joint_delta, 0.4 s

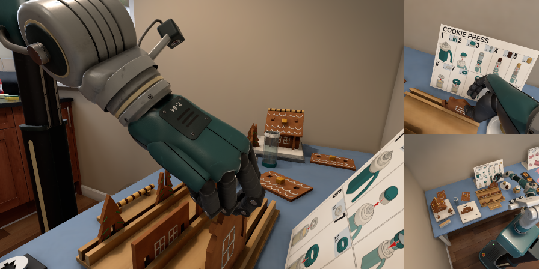R joints 49 62 -59 50 106 -35 0, 619 -526 168, 16 38 -91, 91 -41 -1, 21, tips 15 29 124, 24 65 125, 7 65 125, -10 40 66, -22 39 59. Torso joints 844. Base. Camera 622 -772 308, -12 96 -25, 99 13 2

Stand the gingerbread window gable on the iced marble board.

R496491502491500504495500t500500500i500500500m500500500r500500500l500500500 B500500500
